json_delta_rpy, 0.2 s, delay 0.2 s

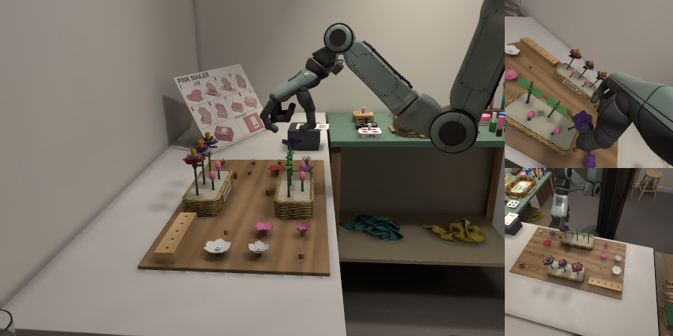R 524 202 956, 2 1 -100, 78 63 2, 33, tips 21 20 132, 21 92 133, 8 52 89, -13 48 79. Base. Camera -197 1060 1261, 67 -66 -34, -72 -70 -4

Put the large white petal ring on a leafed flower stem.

{"arm": {"position": {"x": -13.2, "y": 47.0, "z": -3.4}, "rotation": {"roll": 0.3, "pitch": 0.2, "yaw": 6.6}}}
